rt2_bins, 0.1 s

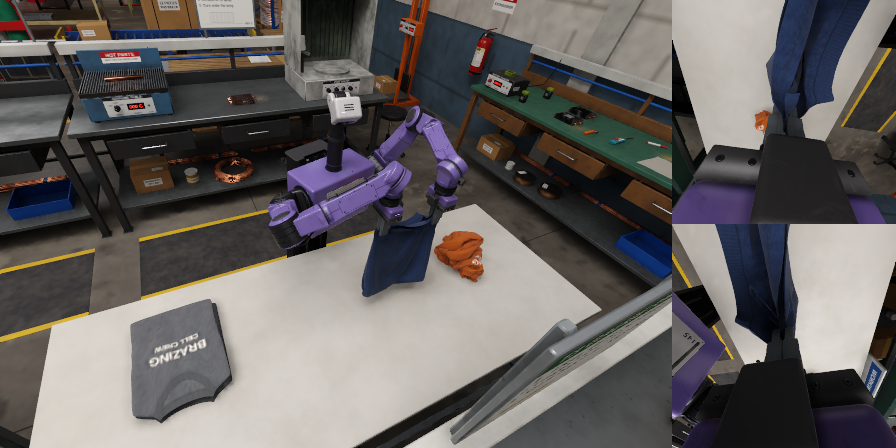R 409 -98 1203, -1 1 -100, 96 -27 -1, 5. L 471 107 1188, 0 0 -100, -96 28 0, 8. Base. Camera 847 -749 1909, -53 52 -67, 66 75 7

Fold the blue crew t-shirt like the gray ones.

0 132 127 128 128 126 138 255 123 128 128 128 127 137 235 128 128 128
